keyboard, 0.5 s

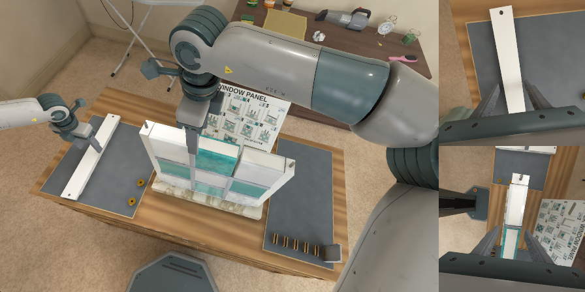R -9 449 272, -1 100 0, 24 0 97, 69. L -460 816 416, 0 100 0, 98 0 -19, 69. Base. Camera 878, 9 87 48, 100 -10 0

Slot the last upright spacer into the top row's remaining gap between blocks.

R> d104 r28 s50 e1 L> d1
